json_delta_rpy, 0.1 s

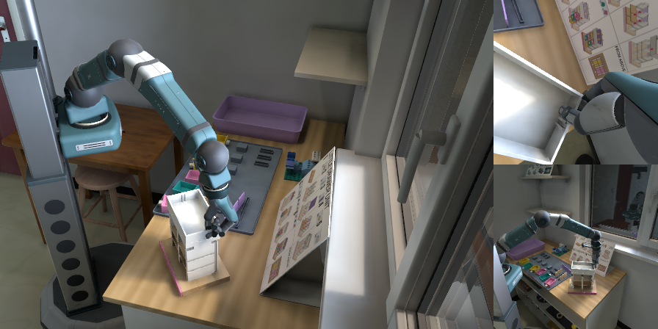R 284 -578 189, -54 -1 -84, 82 -22 -53, 0, tips 34 52 118, 20 50 122, 6 40 64. Base. Camera 49 -1319 948, 34 75 -56, 92 -38 5

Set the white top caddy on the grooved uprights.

{"arm": {"position": {"x": 0.1, "y": 0.2, "z": -1.1}}}
